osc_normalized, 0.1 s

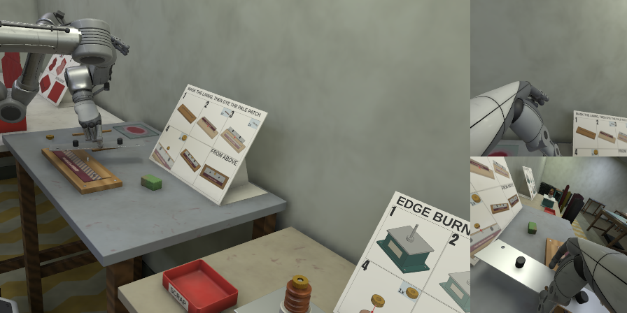R 545 -76 73, 21 -1 -98, -16 -99 -3, 30, tips 14 16 125, 17 77 124, 7 49 67, -11 47 60. L 639 113 346, 41 -73 -55, -91 -31 -26, 104, tips 9 10 133, 25 -112 135, 7 -113 135, -11 -113 131. Camera 199 -1450 558, 51 79 -34, 86 -51 9

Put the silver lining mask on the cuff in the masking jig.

[-0.025, -0.013, 0.000, -0.005, 0.005, -0.115, 0.70, 0.000, 0.000, 0.000, 0.000, 0.000, 0.000, 0.000, 0.000, 0.000, 0.000, 0.000, 0.000, 0.000, -0.002, 0.000, 0.000, 0.000, 0.000, -1.00, 0.000, 0.000, 0.000, 0.000, 0.000, 0.000, 0.000, 0.000, 0.000, 0.000, 0.000, 0.000]
